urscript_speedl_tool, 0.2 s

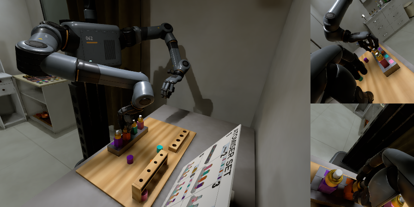R -122 394 596, 0 100 -1, -70 0 71, 20, tips 16 28 123, 25 65 125, 6 65 124, -13 42 57. L 77 312 825, -18 94 -29, 52 34 79, 36, tips 17 -20 123, 26 -73 125, 6 -72 124, -13 -40 67. Camera 493, 1 40 91, 100 -4 0

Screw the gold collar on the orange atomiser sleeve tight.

speedl(in_tool([-0.001, 0.002, 0.001, 0.00, 0.01, 2.01]), a=5) # right
rq_move(240) # right
set_thumb([0.000, 0.000, 0.000]) # right
set_index([0.000, 0.000, 0.000]) # right
set_middle([0.000, 0.000, 0.000]) # right
set_ring([0.000, 0.000, 0.000]) # right
speedl(in_tool([0.000, 0.000, 0.000, 0.00, 0.00, 0.00]), a=5) # left
rq_move(161) # left
set_thumb([0.000, 0.000, 0.000]) # left
set_index([0.000, 0.000, 0.000]) # left
set_middle([0.000, 0.000, 0.000]) # left
set_ring([0.000, 0.000, 0.000]) # left
